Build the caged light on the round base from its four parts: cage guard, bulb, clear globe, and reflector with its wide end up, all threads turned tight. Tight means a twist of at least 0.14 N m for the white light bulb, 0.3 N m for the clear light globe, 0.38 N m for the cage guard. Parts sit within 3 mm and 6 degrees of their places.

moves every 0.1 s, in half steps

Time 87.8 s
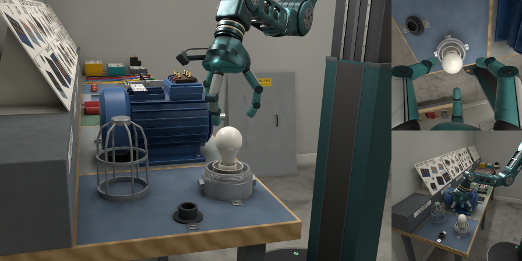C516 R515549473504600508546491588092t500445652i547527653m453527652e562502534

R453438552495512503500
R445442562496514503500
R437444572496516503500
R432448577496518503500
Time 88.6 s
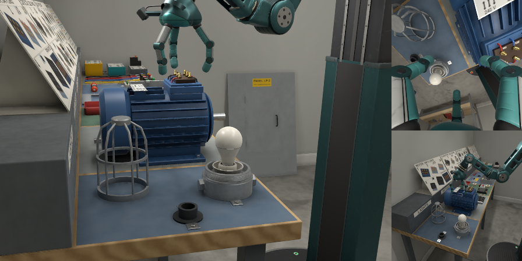C516 R489529504502600502568497573102t500441653i551530652m449529652e551501545

R431478593500524502500
R431484595500524502500
R432490597500524502500
R434494599500522502500
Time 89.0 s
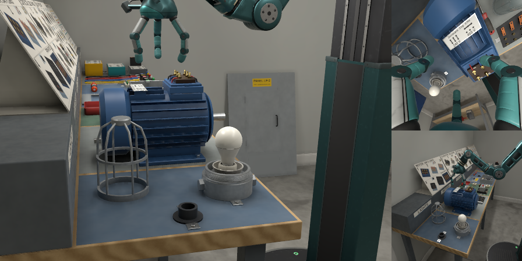C516 R475526523501600501579498561102t500441653i551530652m449529652e544499551

R436500600500522500500
R439504602500522500500
R443512603500522502500
R445518603500522502500
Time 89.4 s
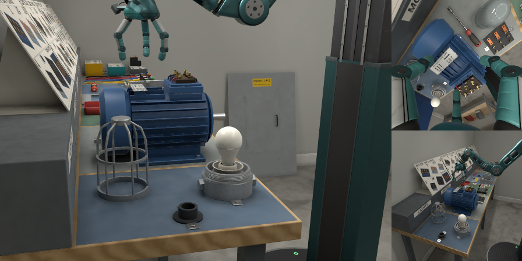C516 R462528544501600500588499548102t500441653i551530652m449529652e537496559

R453528601500520502500
R460534598500520502500
R470544594500518502500
R477546588500516502500
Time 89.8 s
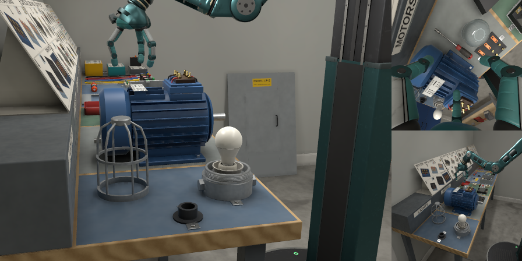C516 R454535564501600500594499535102t500441653i551530652m449529652e534494568

R485550578500514502500
R490550571501514504500
R496548562501512504500
R499544555500510502500
